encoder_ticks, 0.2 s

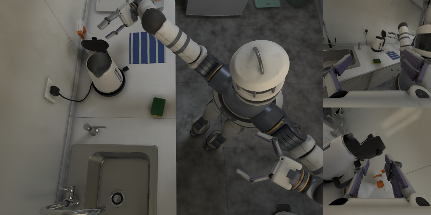R joints 170 39 -98 100 111 -114 -11, 245 -637 284, 99 -7 -8, 3 -52 85, 41. L joints 148 88 101 133 156 47 -9, 253 118 402, 22 -96 -20, -93 -26 25, 120. Torso joints 389. Camera 498 -12 1104, -21 -22 -95, -72 70 -1
3978,2493,934,3188,3306,751,1923,41,3736,3049,3197,3566,3821,2587,1951,120,389

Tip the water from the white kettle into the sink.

3981,2492,936,3273,3327,743,1959,45,3737,3048,3199,3565,3821,2588,1952,120,388
